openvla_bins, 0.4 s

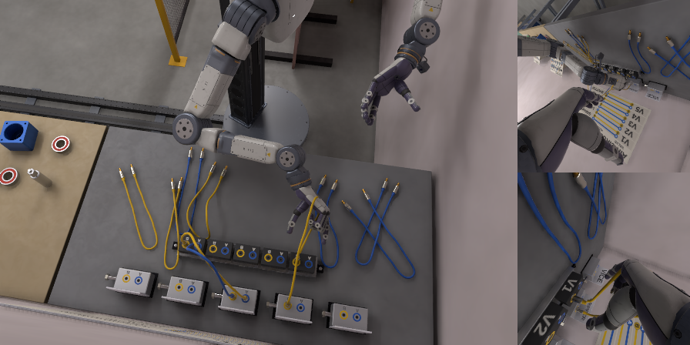R 137 174 1083, -28 96 7, 96 28 -8, 58, tips 15 -3 124, 14 95 125, 6 44 74, -10 40 66, -22 39 59. L 340 -149 988, 0 92 -39, 84 -21 -49, 96, tips 15 12 123, 21 -106 124, 4 -106 125, -13 -107 122, -28 -104 102. Base. Camera 1184, -1 -38 -92

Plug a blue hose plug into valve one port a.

124 125 125 127 126 134 147 128 130 128 129 126 128 128 128 128 128 128 128 128 128 128 132 119 129 126 127 128 255 128 128 128 128 128 128 128 128 128 128 128 128 128 128 128 128 128 128
